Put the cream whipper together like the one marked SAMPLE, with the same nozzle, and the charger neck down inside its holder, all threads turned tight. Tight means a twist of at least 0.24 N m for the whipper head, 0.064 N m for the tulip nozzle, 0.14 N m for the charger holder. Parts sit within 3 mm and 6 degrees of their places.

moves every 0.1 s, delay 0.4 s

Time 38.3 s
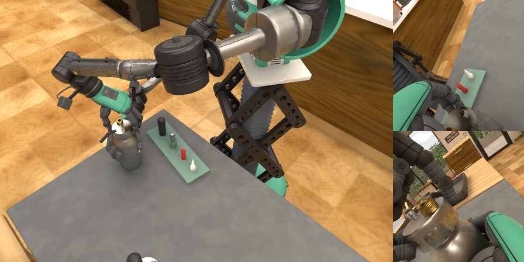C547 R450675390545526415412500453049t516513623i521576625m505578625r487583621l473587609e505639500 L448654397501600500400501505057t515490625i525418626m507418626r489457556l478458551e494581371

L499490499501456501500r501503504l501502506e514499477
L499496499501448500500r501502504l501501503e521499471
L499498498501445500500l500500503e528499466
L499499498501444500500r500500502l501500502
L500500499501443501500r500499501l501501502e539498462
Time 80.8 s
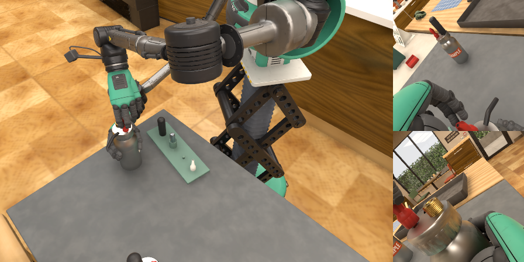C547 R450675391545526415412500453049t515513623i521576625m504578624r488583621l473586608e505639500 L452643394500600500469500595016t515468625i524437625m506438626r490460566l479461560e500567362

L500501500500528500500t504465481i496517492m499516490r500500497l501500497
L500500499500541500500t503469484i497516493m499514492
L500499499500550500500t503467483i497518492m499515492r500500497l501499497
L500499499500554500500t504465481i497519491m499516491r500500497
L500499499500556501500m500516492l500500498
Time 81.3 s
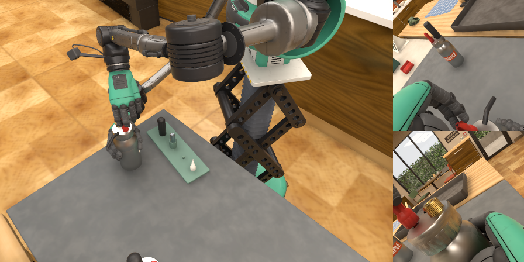C547 R450675390545526415412500453049t515513623i521576625m504578624r488583621l473586608e505639500 L451643394500600500485500599007t516463624i524441625m506442625r490460565l479461559e502566360

L499498499500556501500t504467482m502512494r500500497l500500498e543498468
L499498499500556501500t503469483m503506496l500500498
Rt500540490i499477495l500497501 L499498499500556501500t503472485m502501499r500499497l500499498
L499499499500555501500t502474487i495517493m501500500l500499498
L499499499500549501500t501476488m500500501
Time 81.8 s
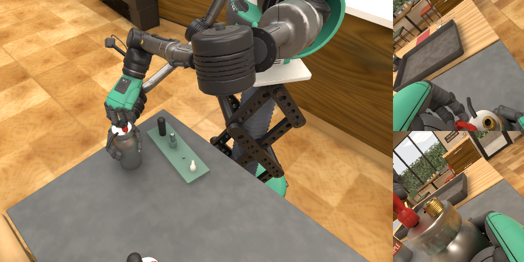C547 R449675390545526415412500453049t516513623i521576625m504578624r488582621l473586608e505639500 L452643394501600500571499571000t516460623i525440625m503451621r490460561l479460555e519564345

L499499499500542500500t501477489i495519493m501500501r499499498
L498499499500538500500t500479490m500499501l500499499
L498498500500536501500i496518493r499499499
L498499499500534501500t500480491i496517494m501498501r500498499e499507500
L498499499500534500500t499482492i495517493
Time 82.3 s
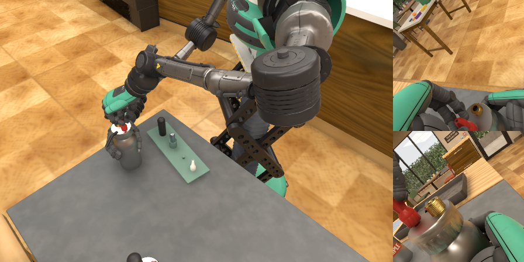C547 R449674391545526415412500453048t516513623i520576624m504578624r488582621l473586609e505639500 L452643393501600500599499484001t517459622i525438625m505449622r490459557l479459552e537567336

L499499500499537499500t499483493i495519493m501498501
L499499501499540500500i495517493m501497501
L499499502500544500500t499482492i496516494
L499499502500550499500
L500499503500555499500i496518493m501497502e458505521
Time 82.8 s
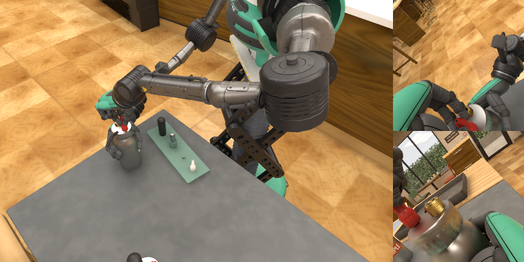C547 R450674391545526415412500453048t516513623i521575624m504578624r488582621l473586609e505640501 L452643393501600500569499428001t516460623i525438626m505449622r490457556l478458551e536570336

Ri500478496l500498500 L500499503500557499500t499480491i495521491m501498501
L501499503499557499500t500479490i495522491
L501499503499557499500i496519493e458502534
L502499503499558500500t499479490m501497501
L502499503498558500500i496521491
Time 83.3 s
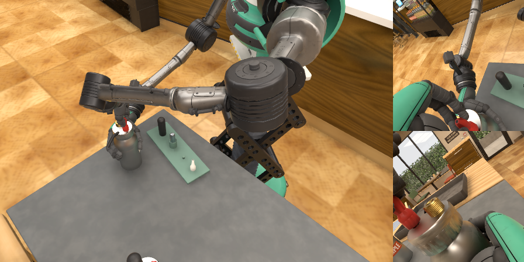C547 R450675391545526415412500453048t515513623i521575624m504578624r488582621l473586609e505639501 L451643393500600500490500401002t516460623i525438626m505449623r490457556l478458551e518574344

L502500502498557499500e474498531
L502500501498554499500t499480491i494520492m501496502
L502499501498548499500i495518493e488493518
L502499500498536499500
L502499499498524499500
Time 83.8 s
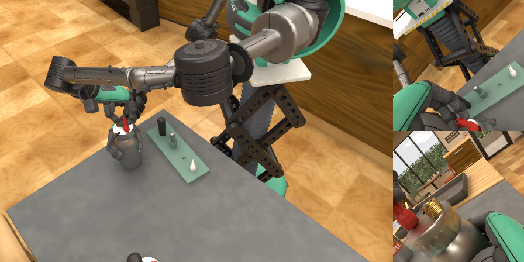C547 R450675390545526415412500453049t515513623i522575625m505578624r488582621l473586608e505639501 L451643393499600501410499457001t516460623i526439625m506449622r490457556l478458551e501575361

L502499499499512499500t500481492i494520492
hold
Lt500482492i494518492m501496502
hold
L501499499499500500500t500488495i497513496
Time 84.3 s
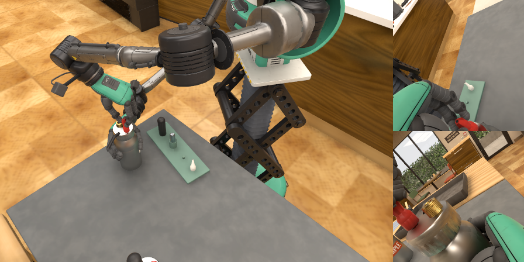C547 R450675390545526415412500453049t515513623i522575625m505578624r488582621l473586608e505639501 L451643394500600501402500522001t515460623i527439625m506448623r490457556l478458551e497573366

Lt500496499i499504499m500499501
Lt500501500i501500500m500499500
L501499499499499500500t500501500i500499500m500498500
L501499499499497500500t499501499i500498499m500497500
L501499498499490499500t499502500i499498500m500495501
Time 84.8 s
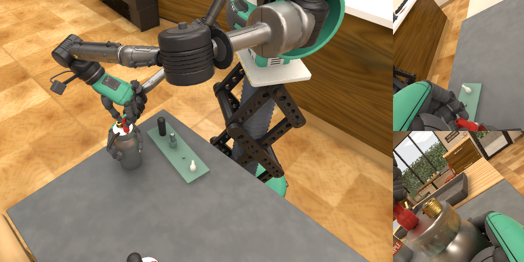C547 R450675390545526415412500453049t515513623i522575625m505578624r488582621l473586608e505639501 L451643394500600501403500523002t515460623i526438626m506448623r490457556l478458551e497573366

L502499497499481499500t499507500i499494500m500489502r500501502l500501501e504501495
L503499497499467499500t500512500i499493500m501483502r500502504l501502503
Rt502541491l500497501 L502499497499456500500t500512500i499496500m501483502r500504505l501503504e512503483
L501500497500450500500t500507501i499500500m501492502r500502506l501501505
L501499497500447500500t500501501i499502500m500499501r500500504l500501504e523503472
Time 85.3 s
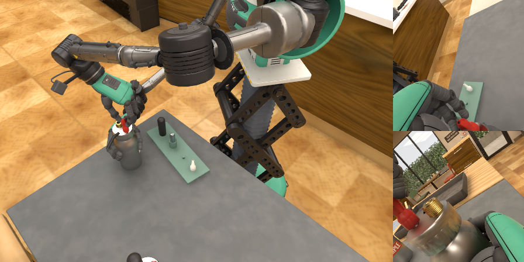C547 R450675390545526415412500453049t515513623i521575625m505578624r488582621l473586608e505639501 L451643394500600501401500514009t515464623i526435625m505446622r490457556l478458551e497573365

L501499498501445499500r500499503
L501499498501445499500m500502500r500500502l500500502e534498468
Rt502541490l500499500 L501500498501446500500r500500502
L501500499501446500500r500500502l501500502
L501500499501446500500e544494473
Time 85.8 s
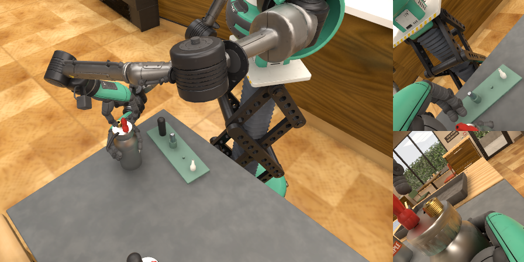C547 R450675390545526415412500453049t515513623i521575625m505578624r488582621l473586609e505639501 L452643393500600499423499436030t515476624i524431625m506430625r490460563l479461557e507575353

L501499499501446500500l500500501
L501499499501449500500
L502500500501452500500
L501499501501456500500e525490493
Re501502500 L501499502501461500500
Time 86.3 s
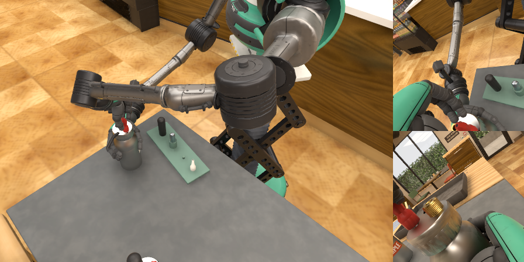C547 R450675390545526415412500453049t515513623i521575625m505578624r488582621l473586608e505639500 L452643393500600499510499400028t515475624i524431625m506431625r490459566l479461560e528572339

L501500502500464500500e511501496
Re500504502 L501502501500463500500e509511497
L500499500500461500500
L500499500500459500500
L499500501500455500500
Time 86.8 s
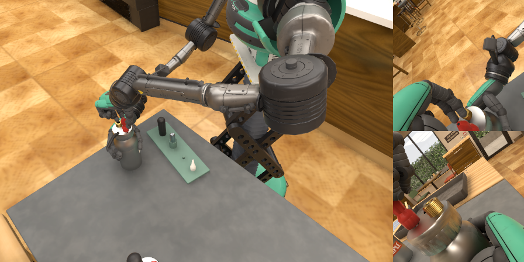C547 R450675390545526415412500453049t515513623i521575625m505578624r488582621l473586608e505640500 L452643393501600500578499438028t515475624i524431625m506431625r490459566l478461560e539570335

L499501501500451500500
L499500501500448500500
L499500501499446500500e453499522
L499501501499445499500
L499501500499445499500
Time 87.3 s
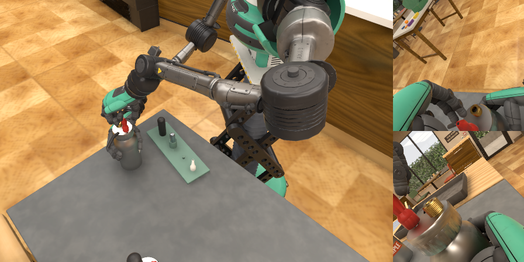C547 R450675390545526415412500453049t516513623i521575625m505578624r488582621l473586608e505640500 L452643393501600501600499508028t515475624i524431625m506431625r490459566l478461560e534573336

L500501500499446498500e458506531
L501501501500446498500
L501501501500449498500e469501530
L501500501500454498500e475489527
L500499501499465499500e482483522
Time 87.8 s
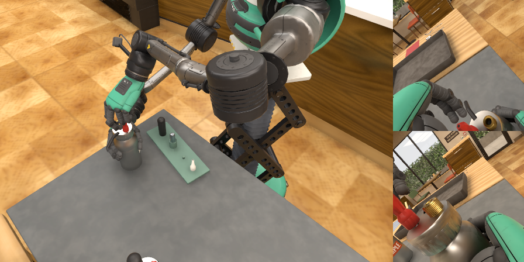C547 R450675390545526415412500453049t516513623i521575625m505578624r488582621l473586608e505640500 L452643393499600501549500587028t515475624i524431625m506431625r490459566l478461560e512574349

L500499501500477499500e490489513
L500499500500489499500
hold
hold
hold
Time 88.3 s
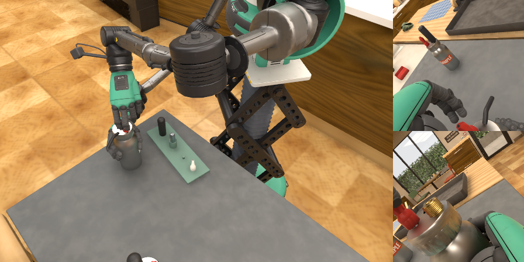C547 R450675390545526415412500453049t515513623i521575625m505578624r488582621l473586608e505639500 L452643393500600500474500597028t515475624i524431625m506431625r490459566l478461560e501570361

Lt500497500i500503500m500503500e500495501
Lt500495500i500505500m500505500
L499499501t500495500i500505500m500505500e499491503
Re499501500 L499501501500501500500t500495500i500505500m500505500e499493503
Lt500496500i500505500m500505500e500494501
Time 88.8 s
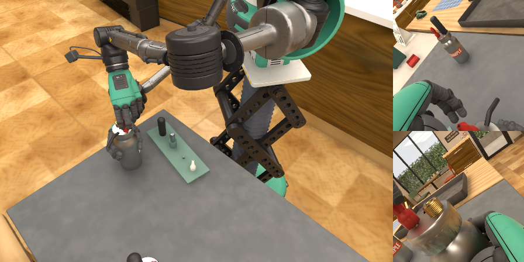C547 R450675390545526415412500453049t516513623i522575625m505578624r488582621l473586608e505640500 L452643393500600500468500595028t515475624i524431625m506432625r490459566l478461560e501570361

L499501500500501500500t500495500i500505500m500505500
L499500500501502500500t500495500i500506500m500505500
L500500500500506500500t500497500i500501500m500501500
L500500500500516500500t502485494i498508497m499508496r500500499l501500499
L500501500500528500500t504470486i497515493m499514492r500500497l501500497
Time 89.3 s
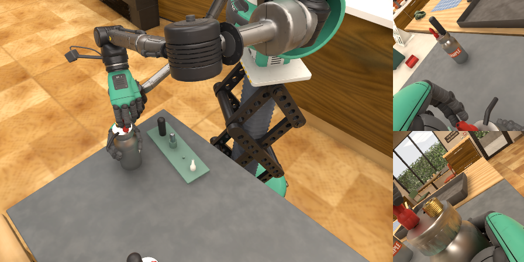C547 R450675390545526415412500453049t516513623i522575625m505578624r488582621l473586608e505640500 L452643394500600500469500595014t515468625i524439626m506439626r490459566l478461560e500567362

L500500500500541500500t504469484i497517492m499515491
L500499499500550501500t503470485i497517493m499514493r500500497l501500497
L500499499500554501500t503468483i496518492m499515492r500500497l501500497
L500498499499556501500e538494468
L499498499499556501500t503470484i495516493r500500497l500500498
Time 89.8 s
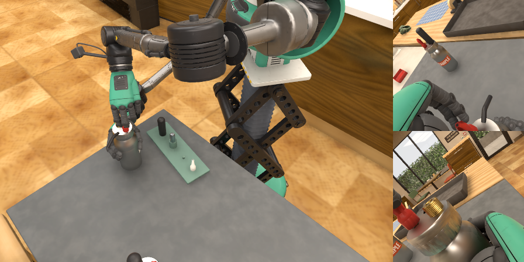C547 R450675390545526415412500453049t516513623i522575625m505578624r488582621l473586608e505640500 L452644394500600500499500600006t516463624i524441625m506443624r490459564l479461558e504565358

L499498500500556500500t503471486i494515494m498514493r500500497l500500498
L500499500500556500500t502474487i494514494m498513493l500500498e551515470
L500498499500555501500t502475489m499512494r500499498l500499498
L500498498500549501500t501476489
L499498499501543501500r499499498
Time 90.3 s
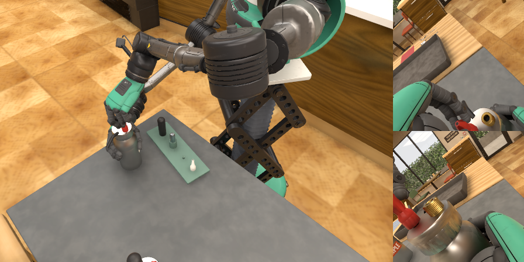C547 R450675391545526415412500453048t516513623i521575625m505578624r488582621l473586608e505639500 L452644393501600500583499555005t516462623i526443625m507443624r490460560l479461554e524564342

L498498499501539500500r499499499l500499499
L498498499500536500500
L498498499500535501500
L498498499500535501500t500476489r500498499l500499499
L499499499500538500500
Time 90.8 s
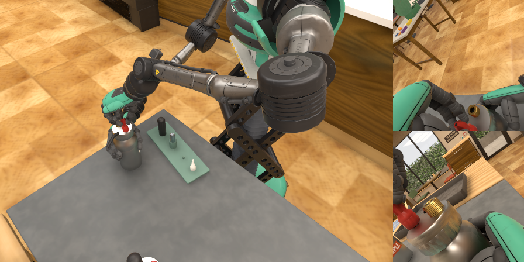C547 R450675391545526415412500453049t516513623i522575625m505578624r488582621l473586608e505640501 L452644393501600500595499469005t516463623i523441625m505444624r490459557l479460552e538568335

L499499500500541499500
L499499501500545499500
L499499502500550499500e463507516
L499499502500555499500t499475488
L500499502500557499500e455504527
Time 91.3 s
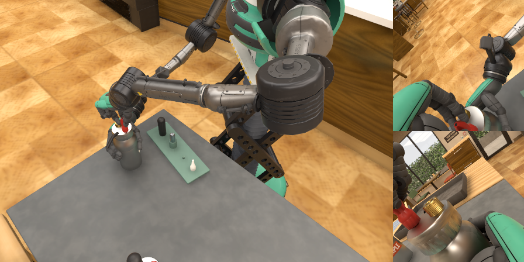C547 R450675390545526415412500453048t516513623i521575625m505578624r488582621l473586608e505640501 L452644393500600499556500417005t516462623i523441625m505444624r490457556l478458551e534571337

L500499502500557499500
L500499503499557499500e459502534
L501499503499557499500
L501499503498557499500e469497534
L501499503498556499500
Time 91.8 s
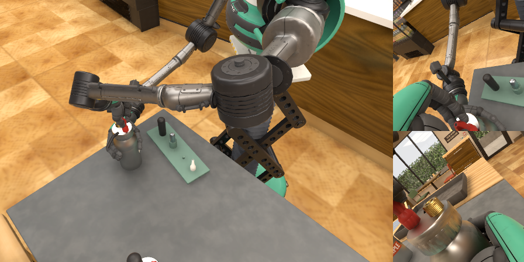C547 R450675390545526415412500453049t516513623i522575625m505578624r488582621l473586608e505640501 L451644393499600500466500406005t516462623i523441625m505443624r490457556l478458550e514575348

L502499502498554499500t499474488i497516493e481494525
L502499502499547499500
L502499502498534499500
L502499501498521499500
hold
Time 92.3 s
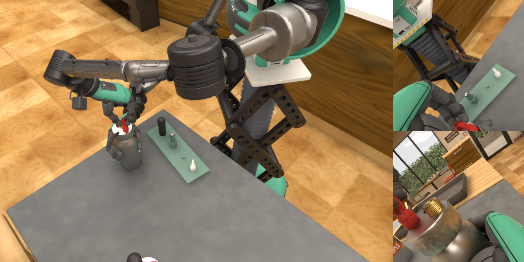C547 R450675391545526415412500453049t516513623i522575625m505578624r488582621l473586608e505640500 L451644393499600501402499479005t516463623i523442625m505444624r490457556l478458550e499574363

L501499501t498473487
hold
L501499501500500499500
hold
hold
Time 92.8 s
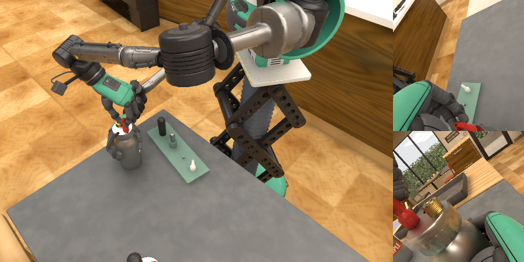C547 R450675391545526415412500453049t516513623i522575625m505578624r488582621l473586608e505640500 L451644393499600501403499523005t515463623i523442625m505444624r490457556l478458550e497573366

Lt499483493i499510496m500507496
Lt500497499i500502499m500501499
Lt500501500i500499500m500499500
L502499501500498500500t500501500i499498500m500499500
L501499501500491500500t500501500i499498500m500498500
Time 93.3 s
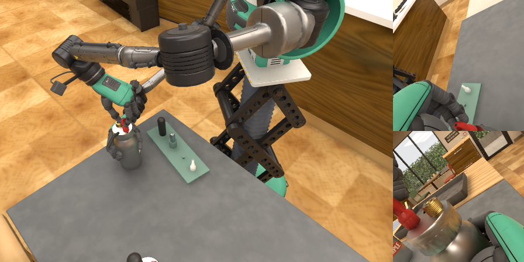C547 R450675391545526415412500453049t516513623i522575625m505578624r488582621l473586608e505640501 L451644393500600501403500523005t515463623i523442625m505443624r490457556l478458550e497573366

L501499500500482500500t499501499i499498500m500497500e501501497
L500499499500469499500t499507500i500492500m500492501r500502502l500501502
L500499498500458499500t500509500i500491500m501492501r500501503l500501503e509503487
L500500498501450500500i501495500m501493500r500502507l501502506
L499499498501447501500m501496500r500500505l501501504
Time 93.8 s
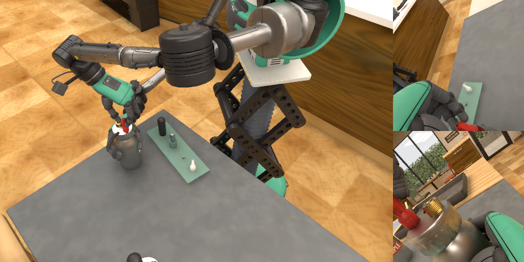C547 R450675391545526415412500453048t516513623i522575625m505578624r488582621l473586608e505640500 L451644394500600501401500514011t515467624i523439625m505441624r490457556l478458550e498573365

L500500499501446500500t500500501m501498500r500501503e527500470
Rt502541490i498478495m501486496l499498501 L500500499501446500500r500500502l500500502
L500499499501446500500r500500502
L500499498501446500500r500500502e541498469
Rl500499500 L500499499501446501500r500500502l500500502
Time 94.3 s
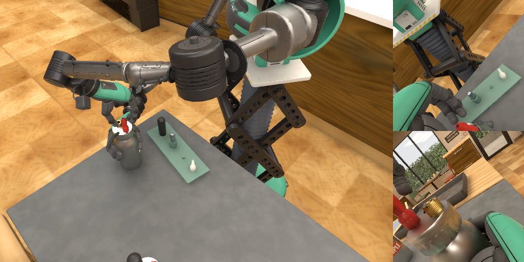C547 R450675391545526415412500453048t516513623i522575625m505578624r488582621l473586608e505640500 L451643393500600500422500438029t515475624i524432625m506432625r490459562l479460556e506575354

L501499499501447501500e543493476
L501498500502449501500r500501501
L500499500501451501500r500501501
L500499501501456501500e524488493
L500499501501461501500
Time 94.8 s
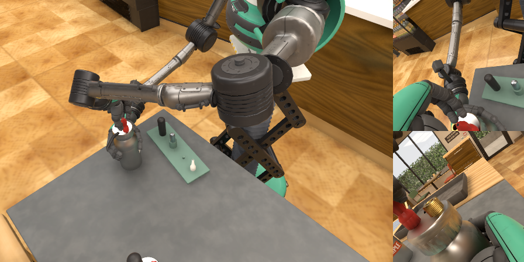C547 R450675390545526415412500453048t516513623i521575624m505577624r488582621l472586609e505640501 L451643393501600499508499400028t515474625i524432625m506432625r490459565l478460558e527573340

L501500502501464501500e513500495
Re500500499 L501501502500464500500e509512496
L500500501500463500500
L499499500500461500500
L499500501500456500500
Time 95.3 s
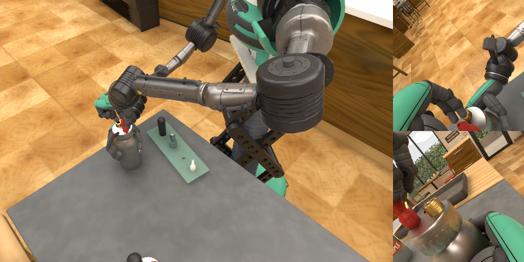C547 R450675390545526415412500453048t516513623i520575624m505578624r488582621l473586608e505640500 L452643393501600500578500437028t515474625i524432625m506432625r490460566l478460559e538569335

L499501501500450500500
L499500501500446500500
L499500501500446500500e455498521
Ri499478496l501498500 L499500501500446499500
L500500500499446499500
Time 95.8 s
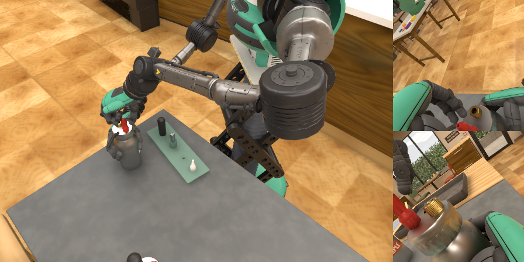C547 R450675390545526415412500453048t516513623i520575624m505578624r488582621l473586608e505640500 L452643394501600501600499505028t515474625i524432625m506432625r490460566l478460559e534573337

L500501501499445498500e457506532
L500501501500446498500
L500501501500449498500e469502530
L501501501500453498500e475491527
L500499501500464499500e481485523
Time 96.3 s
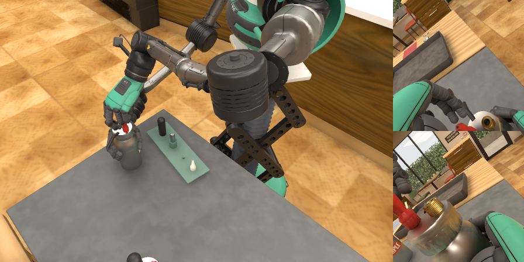C547 R450675390545526415412500453048t516513623i520576625m505578624r488582621l473586608e505639500 L451643393499600501551500586028t515474625i524432625m506432625r490460566l478460559e512574349

Re498500500 L500499500500476499500e489488515
L500499500500488499500
hold
L500499500
hold
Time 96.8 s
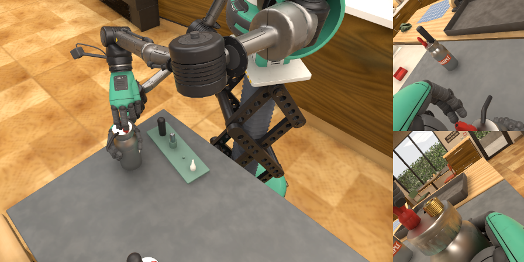C547 R450675390545526415412500453049t516513623i520576625m505578624r488582621l473586608e505639500 L451643394499600500475499597028t515474625i524432625m506432625r490460566l478460559e501570361

hold
hold
hold
L500501499
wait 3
Lt500494499i500504500m500504500e499494502
